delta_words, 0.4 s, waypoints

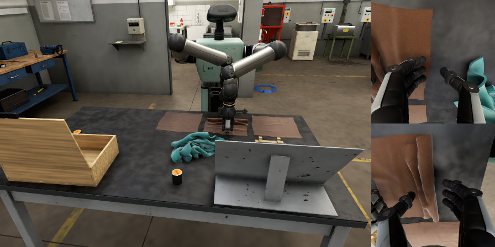R 221 610 1288, 1 100 1, 19 -1 98, 57, tips 0 -47 145, 23 27 147, 0 27 147, -23 27 147. L 210 632 1119, 0 100 0, -18 0 -98, 28, tips 0 24 145, 23 -23 147, 0 -22 147, -23 -22 147. Base. Camera 666, -1 46 89, 100 3 0

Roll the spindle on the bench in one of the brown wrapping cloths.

R left 41 up 3 near 30 tipnear 1 close 12t500510500i500495500m500495500r500495500 L right 27 up 3 away 6 tipnear 2 open 1t500500500i500501500m500500501r500500500 B500500500
